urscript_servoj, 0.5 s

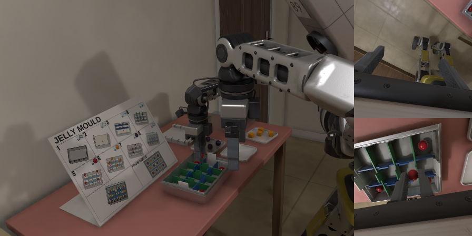R joints 85 27 -88 91 -95 90 79, 464 -87 94, -1 -1 -100, -24 -97 1, 21. L joints -4 119 34 124 -50 95 -134, 288 282 315, 0 0 -100, 0 -100 0, 110. Torso joints 404. Base. Camera 211 890 647, 29 -88 -38, -96 -28 -8
servoj([1.4765, 0.4628, -1.5416, 1.5920, -1.6523, 1.5686, 1.3711]) # right
rq_move(205) # right
servoj([-0.0746, 2.0839, 0.5996, 2.1606, -0.8671, 1.6553, -2.3426]) # left
rq_move(0) # left
set_torso([0.404])
set_base([0.000, 0.000, 0.0000])

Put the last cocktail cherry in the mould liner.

servoj([1.4860, 0.0510, -1.5380, 1.0179, -1.6587, 1.5521, 1.2360]) # right
rq_move(209) # right
servoj([-0.0743, 2.0834, 0.5998, 2.1604, -0.8663, 1.6554, -2.3426]) # left
set_base([0.000, 0.000, 0.0002])
